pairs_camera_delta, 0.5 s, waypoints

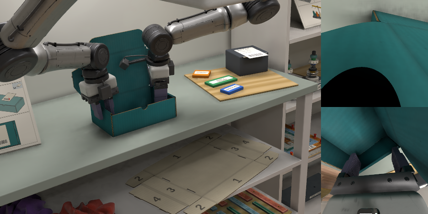R -7 -52 1501, 1 82 58, -17 -57 81, 79. L -164 14 1411, 14 89 43, 82 -35 45, 26. Base. Camera 603, -5 -92 -39

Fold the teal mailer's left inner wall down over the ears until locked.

R: position x=+2 y=+7 z=+2 rotation rx=-1.5 ry=+0.6 rz=-0.5 grip=-1 | L: position x=-6 y=+9 z=+0 rotation rx=-3.1 ry=-1.5 rz=+4.5 grip=-14 | base forward=+0 left=-1 turn_left=+0.0
